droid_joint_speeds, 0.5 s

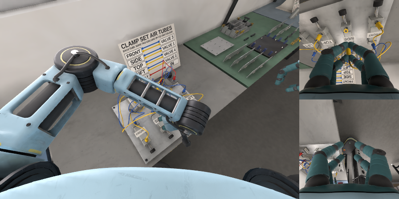R joints 104 75 -98 66 -83 102 -43, 444 -546 286, -8 12 -99, -83 -56 0, 25, tips 19 -20 131, 19 21 131, -19 20 131, -19 -21 131. L joints 88 -6 -101 109 -109 97 -130, 316 -70 182, 34 15 -93, -41 91 0, 0, tips 19 3 132, 19 -8 133, -19 -7 132, -19 5 132. Torso joints 805. Base. Head 2 57. Camera 123 -2 652, 54 2 -84, 3 -100 0

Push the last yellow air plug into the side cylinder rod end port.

[0.00, 0.00, 0.00, 0.00, 0.00, 0.00, 0.00, 0.78, 0.000, 0.000, 0.000, 0.000, 0.000, 0.000, 0.000, 0.000, 0.000, 0.000, 0.000, 0.000, -0.07, -0.11, -0.15, -0.12, -0.11, -0.08, 0.04, 1.00, 0.000, -0.007, -0.004, 0.000, 0.010, -0.008, 0.000, 0.010, -0.006, 0.000, -0.012, -0.006, 0.000, 0.000, 0.000, 0.000, 0.00, 0.00]
